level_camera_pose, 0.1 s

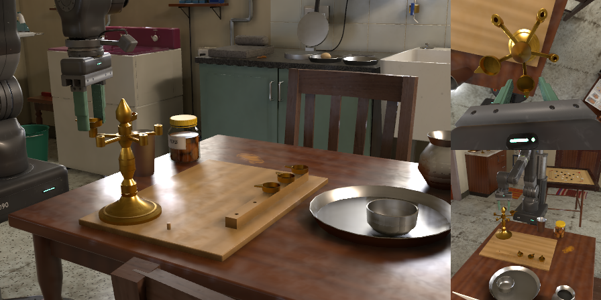R -254 237 1070, 0 100 0, -25 0 -97, 54. Base. Camera 1181, -1 27 96, 100 2 0
R436559518500600500475500403054 B500500500

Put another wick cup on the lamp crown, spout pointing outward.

R437558518
